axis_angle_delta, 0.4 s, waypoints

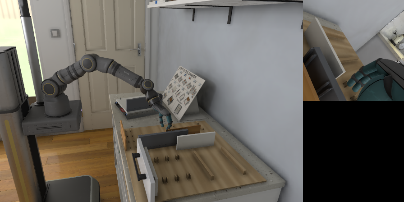R 604 -320 119, 7 -12 -99, 44 -89 14, 28, tips 13 19 105, 18 59 105, 4 59 105. Base. Camera 303 -1212 627, 23 90 -37, 97 -24 2

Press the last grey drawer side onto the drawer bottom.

position: -0.9 -1.0 -1.1; rotation: 0.31 0.11 -0.94 23.7; gripper: 2.8; thumb: 0.0 0.0 0.0; index: 0.0 0.0 0.0; middle: 0.0 0.0 0.0
base: 0.0 0.0 0.0
